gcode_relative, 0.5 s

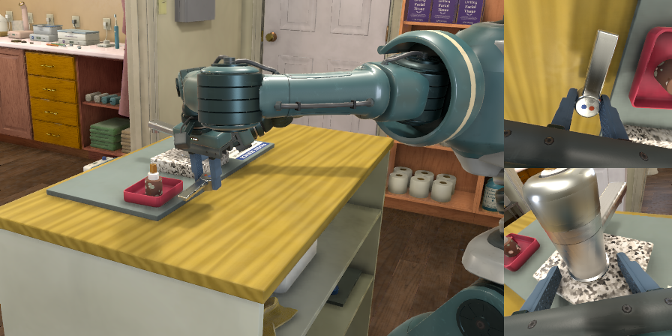R 600 266 57, 40 81 -43, 89 -45 0, 81. L 415 372 54, 8 -19 -98, 94 35 0, 32. Base. Camera -461 952 442, 74 -59 -32, -61 -79 3

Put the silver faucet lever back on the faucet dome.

T2 G91 G1 X52.3 Y-23.5 Z88.8 A5.6 B2.1 C-25.7 S0.1
